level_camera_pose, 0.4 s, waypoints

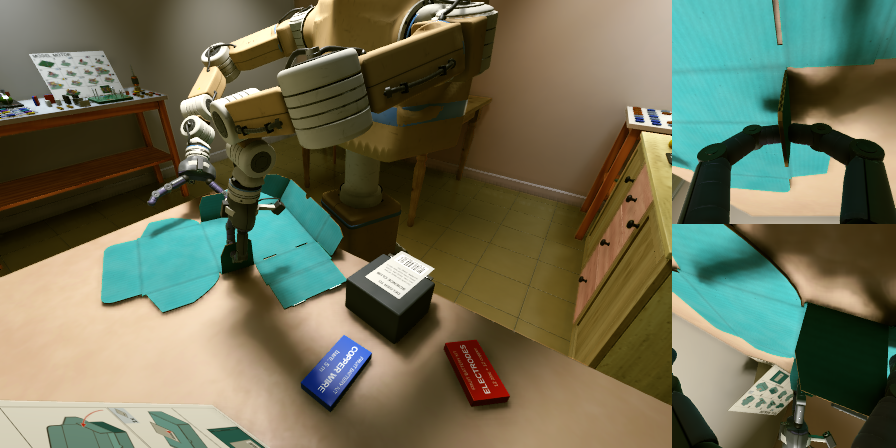R -351 416 692, 12 65 -75, 84 34 43, 126, tips 0 -101 126, 0 103 128. L -214 422 526, -29 96 -1, 45 12 -88, 0, tips 0 10 130, 0 -4 130. Base. Camera 465, 1 54 84, 100 -2 0
R412604423512565425584534543126t500500500i500500500 L447605381471596499545512412000t500500500i500500500 B500500500

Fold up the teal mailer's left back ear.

R400604415513566426585532543126i500499500 L435605374471596499545512411000t500481483i500525481
